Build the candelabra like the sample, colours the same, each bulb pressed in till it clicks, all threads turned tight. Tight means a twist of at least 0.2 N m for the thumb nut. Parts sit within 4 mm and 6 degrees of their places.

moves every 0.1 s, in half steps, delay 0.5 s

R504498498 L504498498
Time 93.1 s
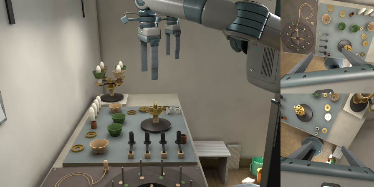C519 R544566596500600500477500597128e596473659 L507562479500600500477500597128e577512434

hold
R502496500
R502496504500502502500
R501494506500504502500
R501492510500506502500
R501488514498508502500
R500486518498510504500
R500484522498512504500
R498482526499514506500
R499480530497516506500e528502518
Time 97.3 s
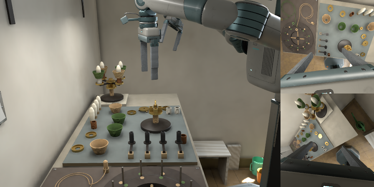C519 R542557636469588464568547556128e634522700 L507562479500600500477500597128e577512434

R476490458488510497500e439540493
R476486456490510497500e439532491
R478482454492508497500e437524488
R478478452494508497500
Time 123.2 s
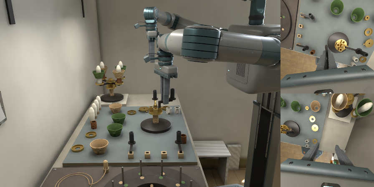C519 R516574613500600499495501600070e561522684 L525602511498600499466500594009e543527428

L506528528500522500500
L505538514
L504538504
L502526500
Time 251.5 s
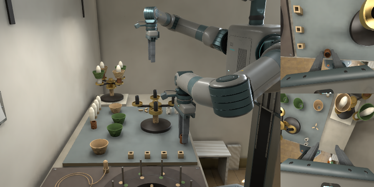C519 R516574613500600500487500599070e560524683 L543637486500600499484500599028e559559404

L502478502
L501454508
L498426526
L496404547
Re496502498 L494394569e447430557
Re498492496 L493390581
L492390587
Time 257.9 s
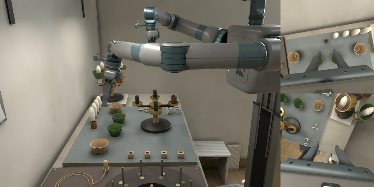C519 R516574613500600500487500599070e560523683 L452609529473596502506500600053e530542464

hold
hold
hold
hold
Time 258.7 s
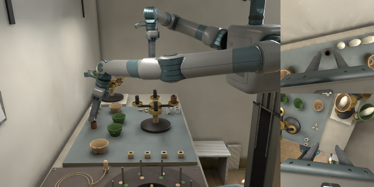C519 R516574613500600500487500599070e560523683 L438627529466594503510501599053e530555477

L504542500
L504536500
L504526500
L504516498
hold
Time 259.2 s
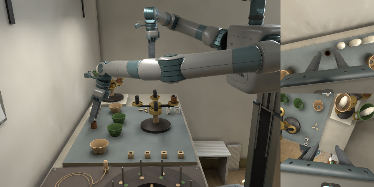C519 R516574613500600500487500599070e560523683 L438630529466594503510501599053e530557478

hold
L504498500502500500473
hold
hold
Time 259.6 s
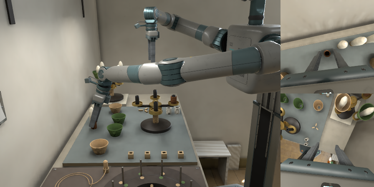C519 R516574613500600500487500599070e560523683 L438635529466594503510501599053e530559479

L504496498500500500497
L504494498
L506476497
L512456499
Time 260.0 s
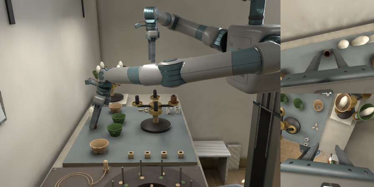C519 R516574613500600500487500599070e560523683 L438637530466594503510500599032e530560479

L534430497500496502500
L560414497500492500500
L584402494500488500500
L600402495500486500500
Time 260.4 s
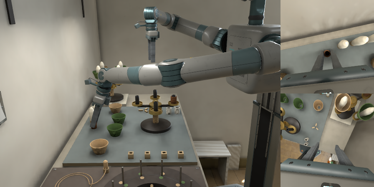C519 R516574613500600500487500599070e560523683 L438636529466594503510500599027e530560479

L608404494500486500500
L612406494500486498500
L612408494500486498500
L614408494500484498500
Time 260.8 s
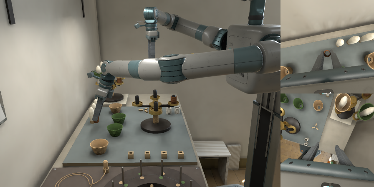C519 R516574613500600500487500599070e560523683 L443626530466594503508500600027e530554473

L614408494500484498500
L614408494500484498500
L614412496500484498500
L612424494500486498500
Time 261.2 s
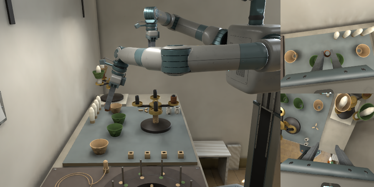C519 R516574613500600500487500599070e560523683 L459611529465594500501500600027e531544460

L602452495500486498500
L584482494
L558510495500492498500
L534524497
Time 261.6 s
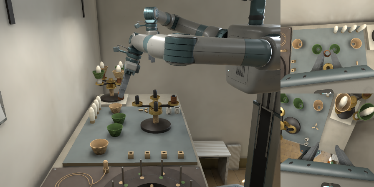C519 R516574613500600500487500599070e560523683 L476597529465594497492500600027e533534453

L516524499
L508514499
hold
hold
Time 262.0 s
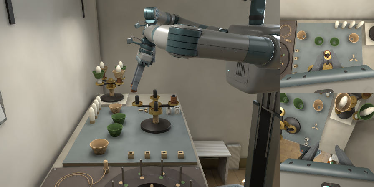C519 R516574613500600500487500599070e560523683 L491590528465594495486500599027e535527449

hold
L504504498
L504512498
L504522498
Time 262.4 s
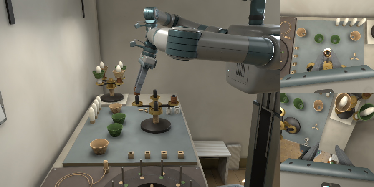C519 R516574613500600500487500599070e560523683 L493594528466594494484500599027e535528449

L504532498
L504546498
L504554498
L504548498
L504534498
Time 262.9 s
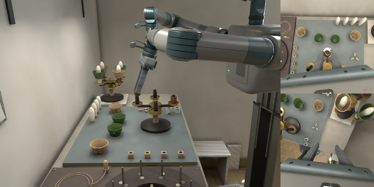C519 R516574613500600500487500599070e560523683 L493595528466594494484500599027e535529449

L506520497
hold
hold
hold
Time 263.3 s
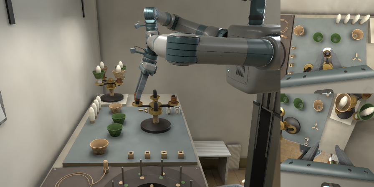C519 R516574613500600500487500599070e560523683 L493602528466594494484500599027e534533449

hold
L506500499500500498514
hold
hold
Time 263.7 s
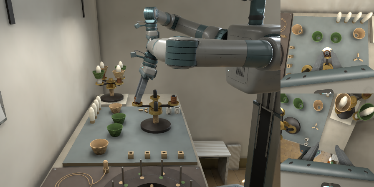C519 R516574613500600500487500599070e560523683 L493606528466594494484500599027e534536449

hold
R505506490500500500482 L502482498
R512522475 L502458498
R522544456 L503424488
R532568435 L507396471500504498500
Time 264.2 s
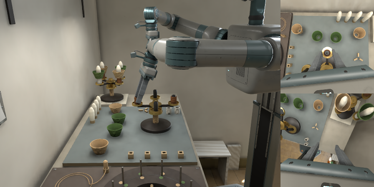C519 R516574613500600500487500599070e560523683 L494606528467594494484500599042e534536449

R539584418500498500500 L513386443501508494528
R544592410 L518398412501512490500
R544596406e435512452 L524420383503514486500
R544598406500498500500 L526442365503516484500
R546598406 L529458357501516484500
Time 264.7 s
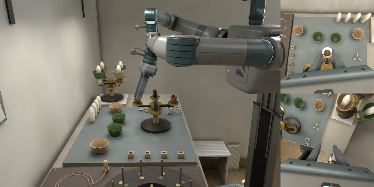C519 R517577610500600500487500599052e559523683 L494601528467594494484500599042e534533449

R546598406 L529466353501518484500
R546598408498498500500 L531468353501518484500
R546598408e418540411 L531470351498518482500
R542598412e424546412 L531470351498518482500
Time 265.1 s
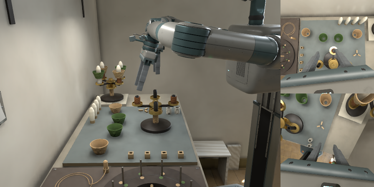C519 R523591597500600500486500599052e550525677 L496585517470595496489500599070e539524437

R539596420e432550412 L531472349498518482500e573502415
R531584439 L531472349498518482500e573504421
R522566458 L531472351498518482500e570504429
R514546477 L531476355496518482500e565502440
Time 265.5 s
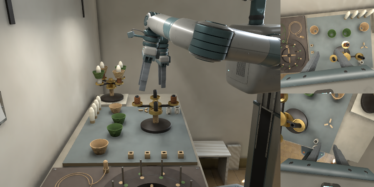C519 R530609581500600501485499599052e535530662 L500578492480598500500500600070e553524414

L530482361497516484500
L525492381497514486500
R502502500 L518506412497510490500
R502500500 L511512445
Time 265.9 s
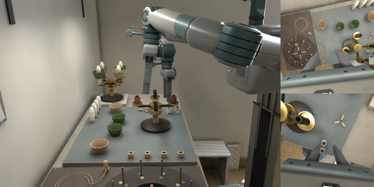C519 R535622570500600501485499599052e527536652 L504575471488599501509500600070e562525403

L508512473498504496500
hold
hold
L502498500
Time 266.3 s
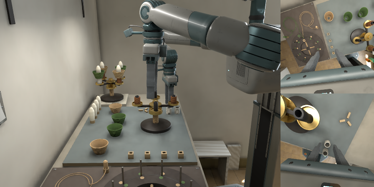C519 R537628567500600500485500599052e524540648 L508572449497600501518499598070e573526394

hold
hold
L502498502
hold
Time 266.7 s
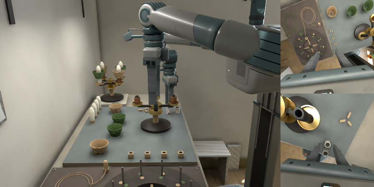C519 R537628567500600500485500599052e524540648 L510574442500600501521499598070e575527391

R502500504 L503498506
L503498506
L503498506
hold
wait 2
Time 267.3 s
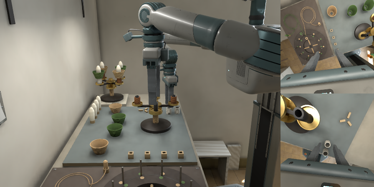C519 R537628567500600500485500599052e524540648 L510574442500600500521500598070e575527391

R500512502
R500526502
R500538502
R500542500
R502538500
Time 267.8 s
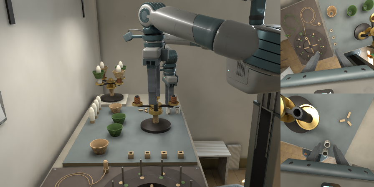C519 R537628567500600500485500599052e524540648 L510574442500600500521500598070e575527392

R502528500
hold
R502508502
hold
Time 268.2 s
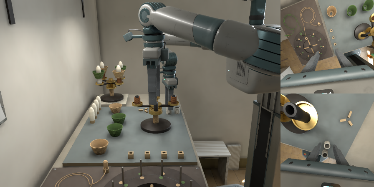C519 R536632567500600500485500599052e524543648 L510574442500600500521500598070e575527392

R502500502500498500473
hold
R502498500
R502498500500500500500
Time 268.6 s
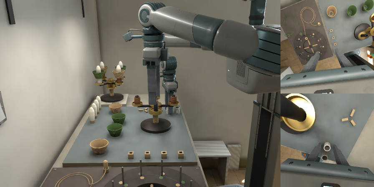C519 R536637567500600500485500599052e524546648 L510574442500600500521500598070e575527392

R502494500
R502472500500500500497
R500446500
R495410494e502434504
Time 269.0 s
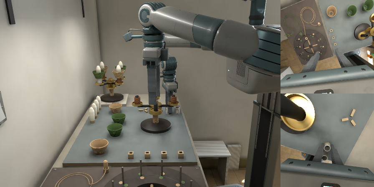C519 R537637567500600500484500599028e524547648 L510574442500600500521500598070e575527392

R489382489
R478364478
R469362469
R456366458
R447372451e496420460
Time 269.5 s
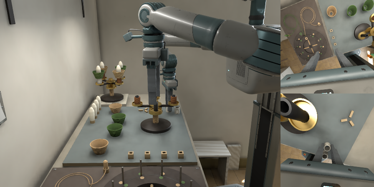C519 R536633567500600500484500599028e524545648 L510574442500600500521500598070e575527392

R439382443e494426450
R434394440
R439424443
R447458451
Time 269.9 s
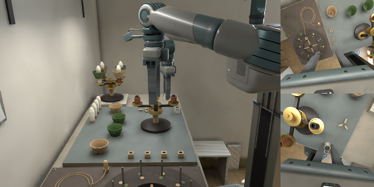C519 R532612564500600500484500599028e524531647 L510574442500600500521500598070e575527391

R465496467
R480520482
R493524495
hold
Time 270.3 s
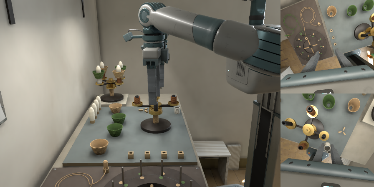C519 R523594555500600500484500599028e524519640 L510574442500600500521500598070e575527392

hold
hold
hold
R502504502
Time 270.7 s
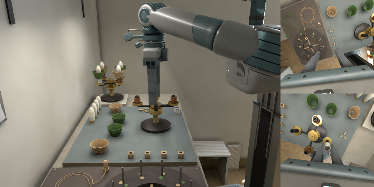C519 R517593549501600500484500599028e521518634 L510574442500600500521500598070e575527392

R502512502
R502524502
R502534502
R500546502
R500552502e492528497
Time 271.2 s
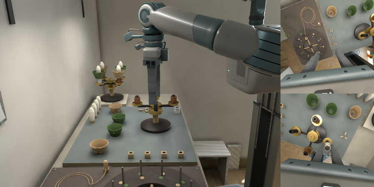C519 R517595549500600500484500599028e521519633 L510574442500600500521500598070e575527392

R502546502
R502534500
R502520500
hold
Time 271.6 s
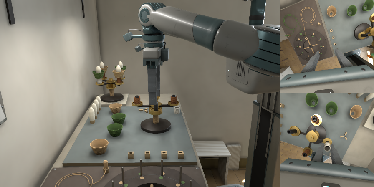C519 R517598549500600500484500599028e520521633 L510574442500600500521500598070e575527392

R502502502
hold
hold
hold
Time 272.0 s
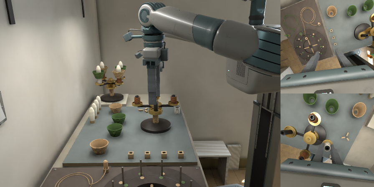C519 R516605549500600500484500599028e519525633 L510574442500600500521500598070e575527392

R502500502500500500513
hold
hold
hold
R502494502
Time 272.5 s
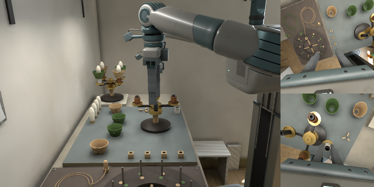C519 R516606549500600500484500599028e519526633 L510574442500600500521500598070e575527392

R502474502
R504452502500502500500
R509440505498510504500
R515442509499518508511
R523460514499528514500
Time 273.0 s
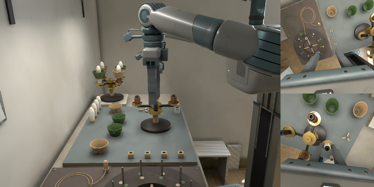C519 R516607549500600500484500599041e519526633 L510574442500600500521500598070e575527392

R530476517500536518500
R534494519500542520500e508472501
R536504521500544520500e505474493
R538510523502546520500
